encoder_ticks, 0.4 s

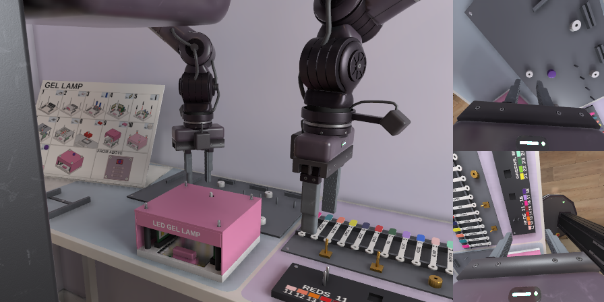R joints 88 43 -126 130 -60 -24 75, 276 -161 143, 0 0 -100, -99 -10 0, 70. L joints 83 41 -123 99 -53 -11 23, 413 204 78, -1 -1 -100, 85 -53 0, 33. Torso joints 860. Base. Camera -205 -376 375, 75 61 -27, 63 -78 1
3054,2536,613,3527,1361,1774,2904,70,2987,2515,646,3171,1450,1928,2314,33,860,0,0,2048

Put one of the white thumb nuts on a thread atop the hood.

3054,2534,614,3527,1359,1774,2907,70,2951,2497,641,3129,1480,1918,2249,33,860,0,0,2048
